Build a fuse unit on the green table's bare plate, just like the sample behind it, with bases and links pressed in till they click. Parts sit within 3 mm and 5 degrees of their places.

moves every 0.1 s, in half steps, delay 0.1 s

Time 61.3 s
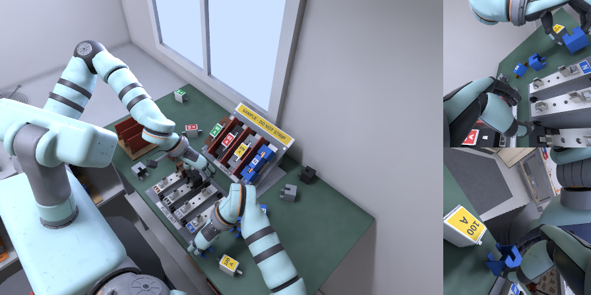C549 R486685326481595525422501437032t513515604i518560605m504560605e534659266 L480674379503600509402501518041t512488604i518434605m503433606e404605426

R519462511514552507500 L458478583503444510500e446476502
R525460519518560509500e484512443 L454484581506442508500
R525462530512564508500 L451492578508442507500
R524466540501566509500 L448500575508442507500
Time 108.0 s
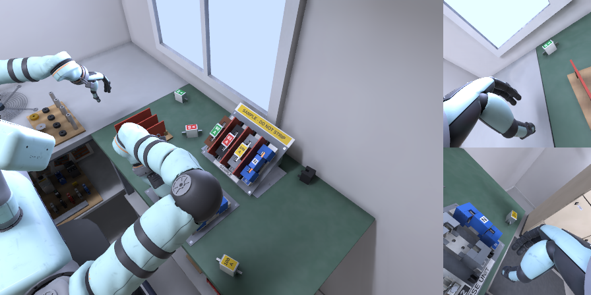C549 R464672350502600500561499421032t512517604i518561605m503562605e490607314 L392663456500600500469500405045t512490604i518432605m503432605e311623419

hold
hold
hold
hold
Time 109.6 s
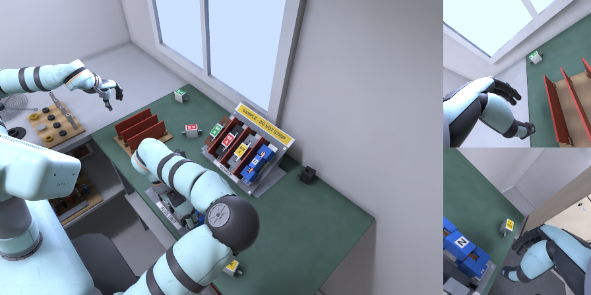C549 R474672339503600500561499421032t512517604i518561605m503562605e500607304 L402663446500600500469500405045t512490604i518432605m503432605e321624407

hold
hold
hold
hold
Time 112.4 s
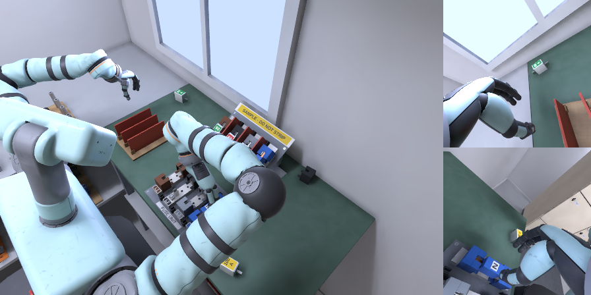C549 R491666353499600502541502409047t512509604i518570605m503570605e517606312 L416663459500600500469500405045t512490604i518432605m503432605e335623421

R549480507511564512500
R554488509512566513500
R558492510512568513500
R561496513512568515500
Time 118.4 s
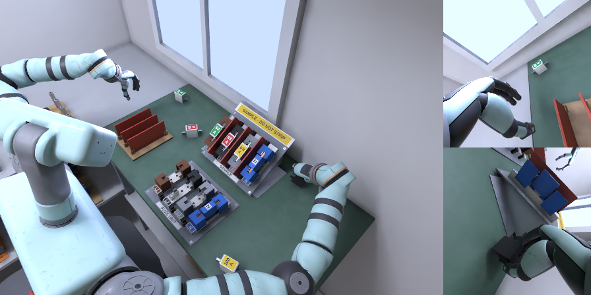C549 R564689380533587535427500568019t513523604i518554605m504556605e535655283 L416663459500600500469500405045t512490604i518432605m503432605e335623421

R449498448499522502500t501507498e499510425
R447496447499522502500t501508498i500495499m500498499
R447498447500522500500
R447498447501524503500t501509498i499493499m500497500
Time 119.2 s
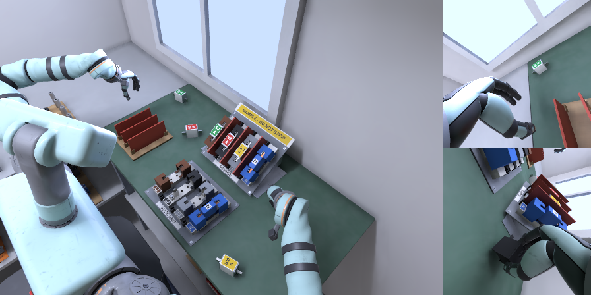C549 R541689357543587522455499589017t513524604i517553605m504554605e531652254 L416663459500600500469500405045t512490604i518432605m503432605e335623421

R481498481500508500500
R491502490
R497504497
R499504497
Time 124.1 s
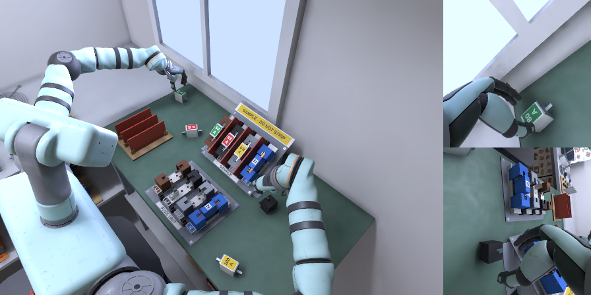C549 R536678361531591526407524526051t513507604i518571605m504571605e535642276 L453682495500600500442500418043t512489604i518433605m503433605e378621437

R504504495487454519500
R504504495486454516500
R502504494483452513500
R503506492478454507500
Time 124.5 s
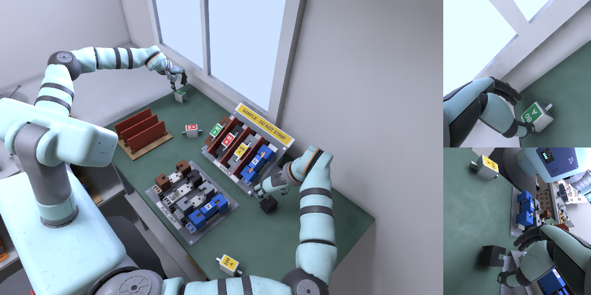C549 R536680360508597523401511490051t513507604i518571605m504571605e535639288 L453682495500600500442500418043t512489604i518433605m503433605e378621437

R501504492478456503500
R500502494477460500500
R500502494479466499500
R498504493484474498500
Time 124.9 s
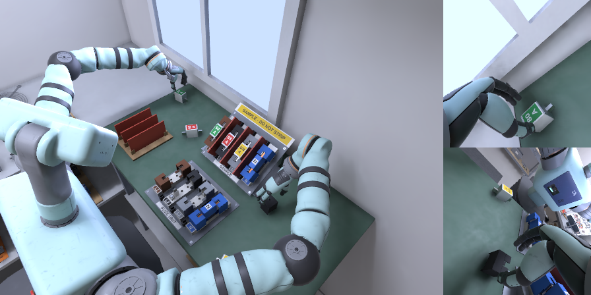C549 R536681359500600508409503458051t513507604i518571605m504571605e531633301 L453682495500600500442500418043t512489604i518433605m503433605e378621437

R498502495488480498500
hold
hold
R498500495500498500500
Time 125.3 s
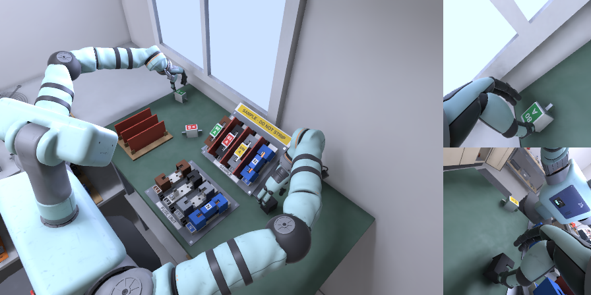C549 R536682358500600501415500448051t513507604i518571605m504571605e529631305 L453682495500600500442500418043t512489604i518433605m503433605e378621437

hold
R499498497
hold
hold
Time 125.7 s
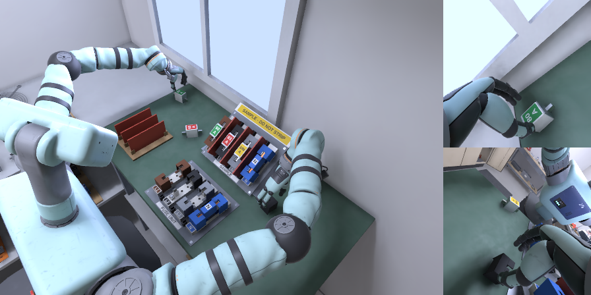C549 R536682358500600500415500447051t513507604i518571605m504571605e529631306 L453682495500600500442500418043t512489604i518433605m503433605e378621437

R495500502500494500500
R491504507500488500500
R491510507500490500500
R494516504500494500500
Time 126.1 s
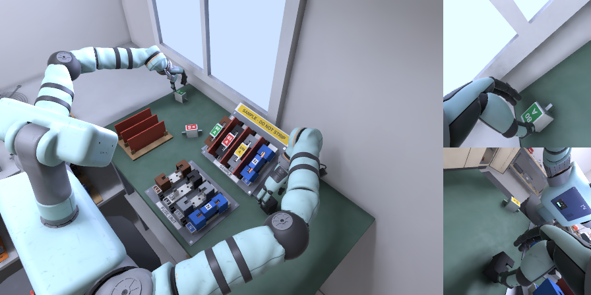C549 R535683360500600500418500442051t513507604i518571605m504571605e528631308 L453682495500600500442500418043t512489604i518433605m503433605e378621437

R498522499500496500500
R499524497
R497518497
R498510495
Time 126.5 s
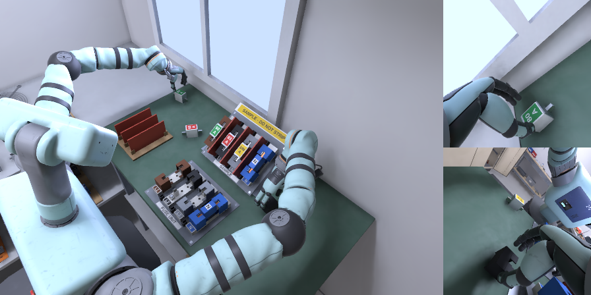C549 R535688360500600500420500440051t513507604i518571605m504571605e528634309 L453682495500600500442500418043t512489604i518433605m503433605e378621437

hold
R499498497
R499498497
hold
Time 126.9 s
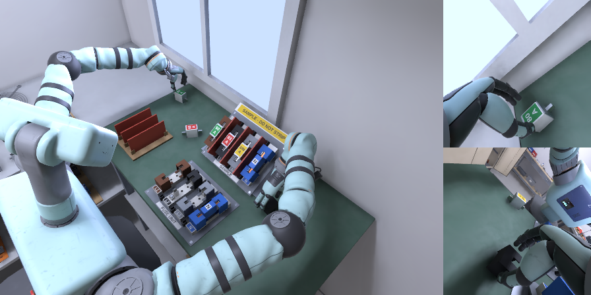C549 R535689360500600500420500440051t513507604i518571605m504571605e528634309 L453682495500600500442500418043t512489604i518433605m503433605e378621437

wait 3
R498498495
hold
R499498496
hold
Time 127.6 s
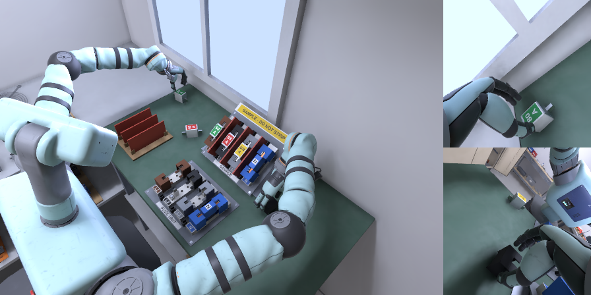C549 R535689360500600500420500440051t513507604i518571605m504571605e529634309 L453682495500600500442500418043t512489604i518433605m503433605e378621437

hold
Rt500506500i500495500m500495500
R497500497
Rt500506500i500495500
R499500497t500505500i500495500m500495500
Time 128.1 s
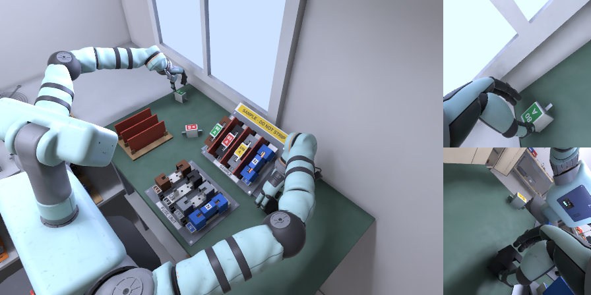C549 R535690360500600500420500440043t513512604i518567605m504567605e529635309 L453682495500600500442500418043t512489604i518433605m503433605e378621437

R499502497i500495500
Rt500504500i500495500m500496500
R498500495t500503500i500495500m500496500
R499500496t500499500i500501500m500496500
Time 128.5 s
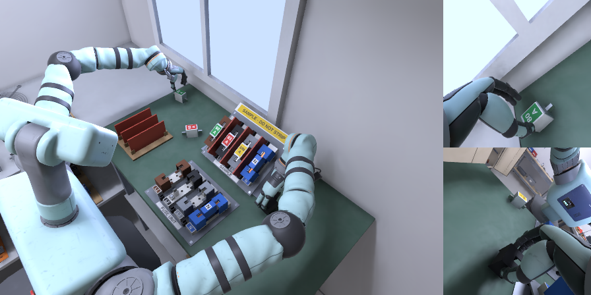C549 R535690360500600500420500440035t513515604i518563605m504563605e529635309 L453682495500600500442500418043t512489604i518433605m503433605e378621437

Rt500503500i500499500m499500500
R499498497t500509499i500496499m500499500
R497494497t501515497i500492498m500498499
R497488497i500491498m500496499
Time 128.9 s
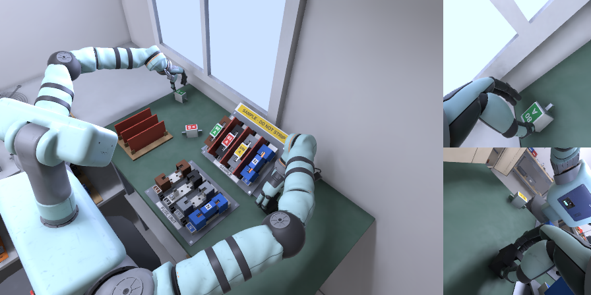C549 R535690360500600500420500440033t513516604i518562605m503563605e529635309 L453682495500600500442500418043t512489604i518433605m503433605e378621437

R499482496t501514497i499490498m500495498
R498476495501502498500t501513498m500494499
R492466493506508496500
R487460489513514494500
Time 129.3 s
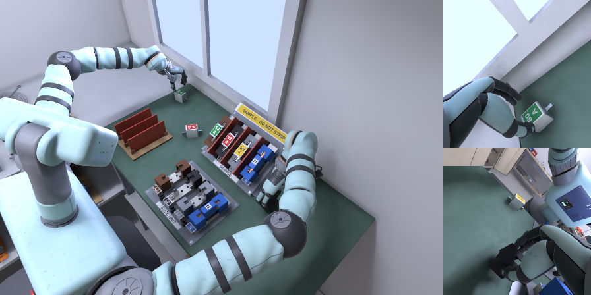C549 R535685360502600502418502443032t513516604i517561605m503562605e529632306 L453682495500600500442500418043t512489604i518433605m503433605e378621437

R478460484522520491500
R471462481532524488500
R462468480535526485500
R455470482536528483500
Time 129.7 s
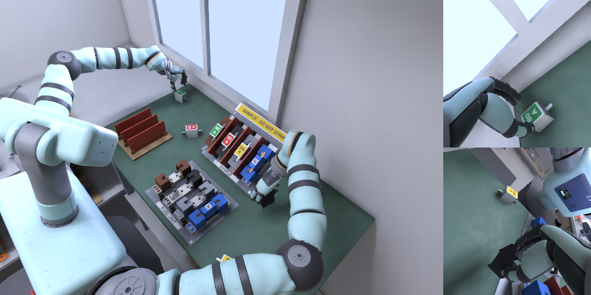C549 R529678357513597522411521460032t513516605i517561605m503562605e534634288 L453682495500600500442500418043t512489604i518433605m503433605e378621437

R448474484534530482500
R443476486531530484500
R438478489527532484500
R435482492522532485500
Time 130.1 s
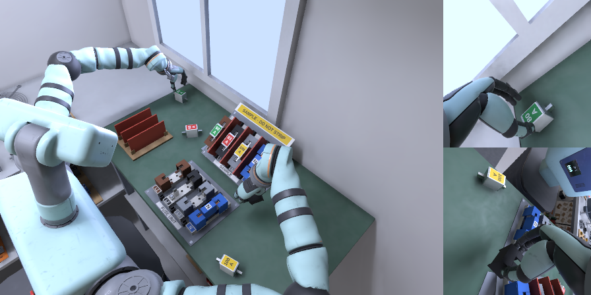C549 R518672355534586538409541489032t513516605i517561605m503562605e535636274 L453682495500600500442500418043t512489604i518433605m503433605e378621437

R433486497516534485500
R430486501509536486500
R424488505503536491500
R418490509498540495500
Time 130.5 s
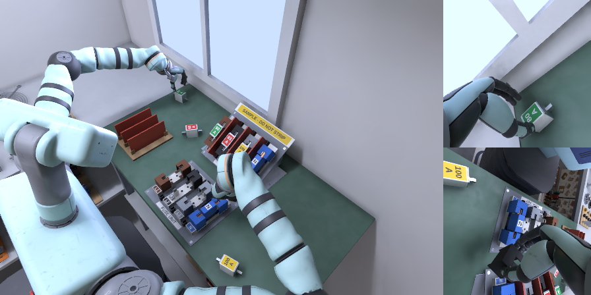C549 R503669355553578533415551516032t513516605i517561605m503562605e535635278 L453682495500600500442500418043t512489604i518433605m503433605e378621437

R412492513493544502500
R409494518490544509500
R407498524491544520500t500514497i500492499m501496499
R405502528491546531500
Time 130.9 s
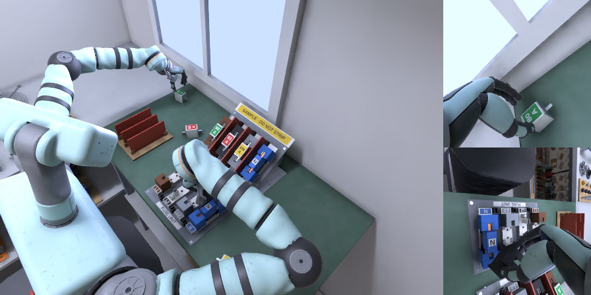C549 R483669359555583509422548540032t513516605i517561605m503562605e531633301 L453682495500600500442500418043t512489604i518433605m503433605e378621437

R412506528493544542500
R422512528496542547500
R436518526500538547500
R448522522502532543500
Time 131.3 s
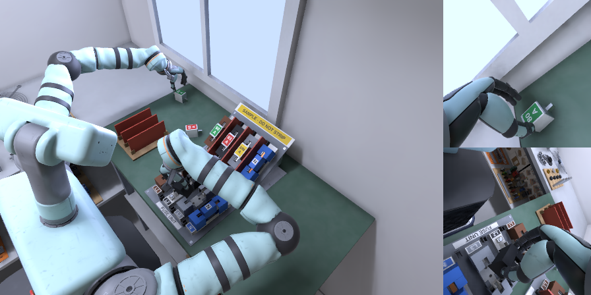C549 R465672365526596492427525563032t512517604i518562605m504562605e527645314 L453682495500600500442500418043t512489604i518433605m503433605e378621437

R465526515502526530500
R480526510502520520500
R490516503501512509500
R498504499501504503500
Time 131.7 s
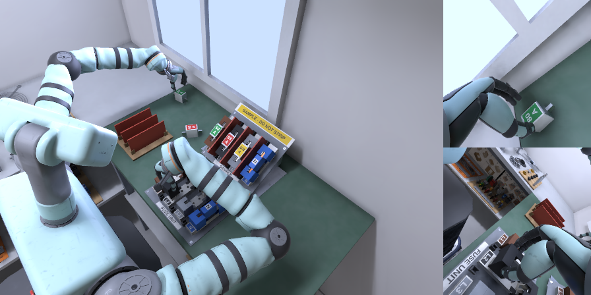C549 R459678368509599490434514574032t512517604i518562605m504562605e526656314 L453682495500600500442500418043t512489604i518433605m503433605e378621437

hold
hold
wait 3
R501496496
hold
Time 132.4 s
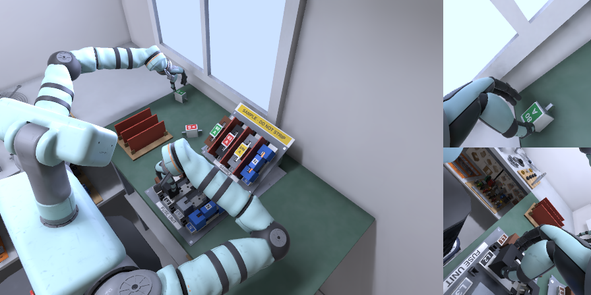C549 R459678368509599490434513574032t512517604i518562605m504562605e526656314 L453682495500600500442500418043t512489604i518433605m503433605e378621437

hold
hold
R500498500503502499500 L499510497500502500500
R500500500505502498500 L499526496
R499504497 L498532495
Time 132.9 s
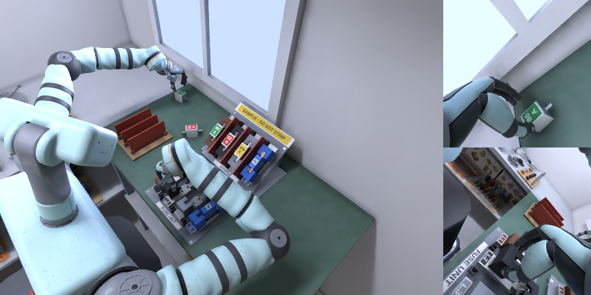C549 R459678368509599491435513575032t512517604i518562605m504562605e526656314 L453684495500600500442500419043t512489604i518433605m503433605e378622437

R499506497 L499528497
R501508498t502514497i500491498m499495498 L499520497
R501508496 L499512496500500500500
R502504494
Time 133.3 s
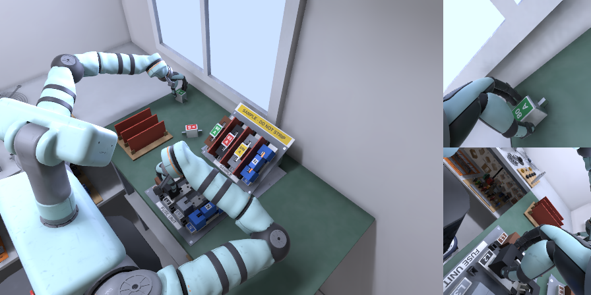C549 R459680368510599492435512575032t513517604i518562605m503562605e526657313 L453690495500600500442500419043t512489604i518433605m503433605e379624438

R503500492502500501500
R505500493507500505500
R505502493510500508500
R506506496513500511500
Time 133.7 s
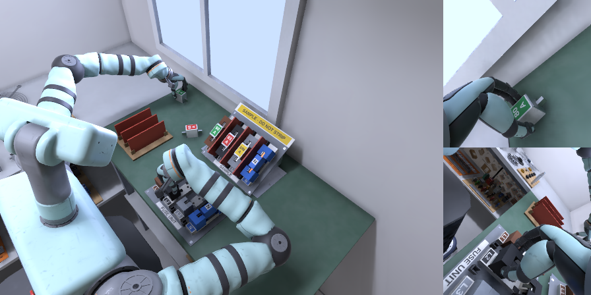C549 R460681368507600495435509575032t513516605i518561605m503562605e527660310 L453691495500600500442500419043t512489604i518433605m503433605e379624438

R507510498513500511500
R505512498508500507500
R501510498
R499512497
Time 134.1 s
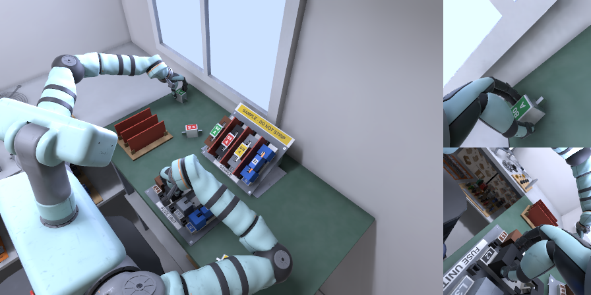C549 R461683368501600502434499575032t514516605i518561605m503562605e527667305 L453691495500600500442500419043t512489604i518433605m503433605e379624438

R499512497
R499510497
R499508497
R499504497
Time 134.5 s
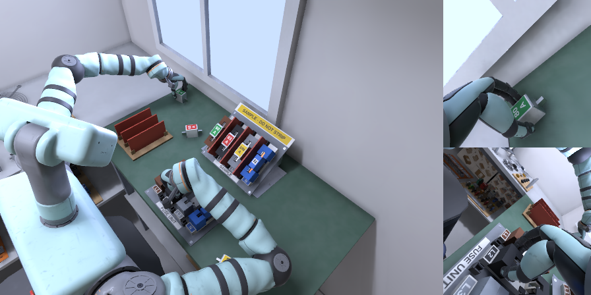C549 R461686368501600502434499575032t513516605i518561605m503562605e527668304 L453691495500600500442500419043t512489604i518433605m503433605e379624438

hold
Rt500514497m501496499
hold
Rt500510498i500494499m501497499 Lt500497500i500503500m500503500
R499498496t500504500i500498500m500499500 L499498497t500495500i500505500m500505500
